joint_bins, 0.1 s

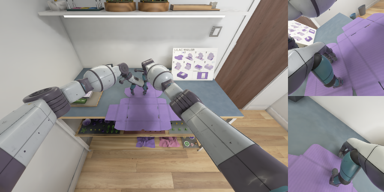R joints 85 0 -44 36 26 -65 26, 985 -10 827, -16 -1 -99, 99 1 -16, 31, tips 24 24 133, 24 96 136, 8 55 93. L joints 90 26 -77 62 103 -61 -60, 838 45 842, 1 0 -100, -9 100 0, 71, tips 21 -11 153, 30 -103 154, 6 -103 154. Torso joints 482. Base. Head 0 45. Camera 191 0 1449, 71 0 -70, 0 -100 0

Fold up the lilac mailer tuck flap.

128 128 128 128 128 128 128 63 128 128 128 129 127 128 128 128 128 128 128 128 128 128 128 128 151 128 128 128 128 128 128 128 128 128 128 128 128 128 128 128
